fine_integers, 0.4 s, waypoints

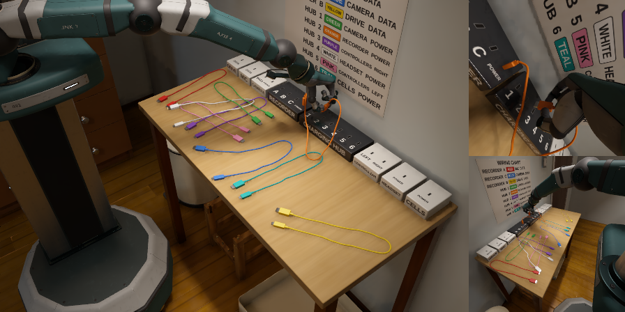R 430 709 80, 42 1 -91, -4 100 -1, 4, tips 17 33 106, 18 60 109, 6 45 63. Base. Camera 1170 -73 897, -62 39 -68, 57 82 -5
43010,70917,7984,-576,27110,-25,440,1713,3321,10596,1814,6034,10856,642,4487,6286,0,0,0

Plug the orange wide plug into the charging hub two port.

42857,71573,6245,-594,27027,133,0,1815,3769,10396,1922,5483,10556,644,4496,6288,6,1,0
